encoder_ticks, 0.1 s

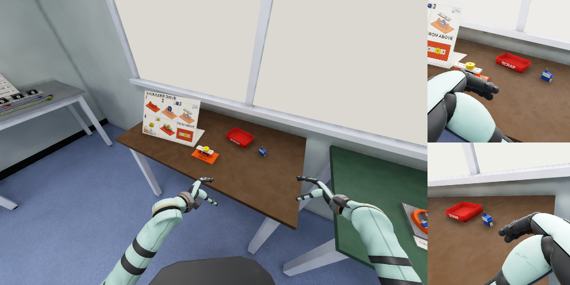R joints -22 29 20 116 83 -54 44, 360 -371 150, 41 71 -57, 87 -50 0, 81, tips 13 -10 103, 18 89 104, 3 89 105. L joints 2 12 -35 120 27 -60 83, 368 -27 158, 9 -80 -59, -99 -11 -1, 81, tips 13 10 103, 18 -89 104, 3 -89 105. Torso joints 388. Base. Camera 81 -9 676, 73 -5 -68, -7 -100 0
1803,2377,2271,3368,2989,1438,2547,81,13,-10,103,18,89,104,3,89,105,2072,2188,1646,3419,2356,1362,2991,81,13,10,103,18,-89,104,3,-89,105,388,0,0,2048

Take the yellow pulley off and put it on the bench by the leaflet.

1804,2376,2270,3365,2990,1439,2542,81,13,-10,103,18,89,104,3,89,105,2123,2183,1586,3371,2301,1383,3071,81,13,10,103,18,-89,104,3,-89,105,389,0,0,2048
